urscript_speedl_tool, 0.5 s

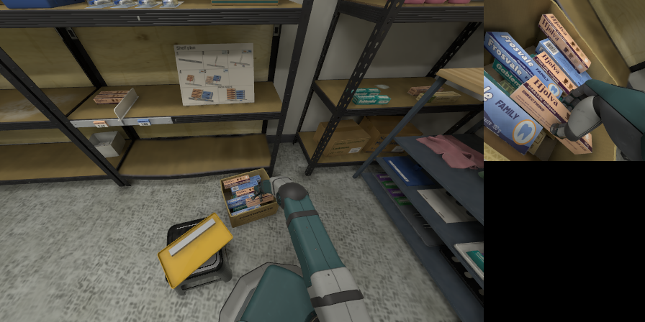R 119 981 532, 16 96 -21, -30 25 92, 31, tips 16 22 124, 21 68 125, 4 69 125. Base. Head 35 49. Camera 1128, 0 75 66, 100 0 0

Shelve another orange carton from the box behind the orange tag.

speedl(in_tool([0.007, -0.058, -0.217, -0.09, -0.01, -0.03]), a=5)
rq_move(211)
set_thumb([0.000, 0.000, 0.000])
set_index([0.000, 0.000, 0.000])
set_middle([0.000, 0.000, 0.000])
set_base([0.000, 0.000, 0.000])
set_head([0.00, 0.00])
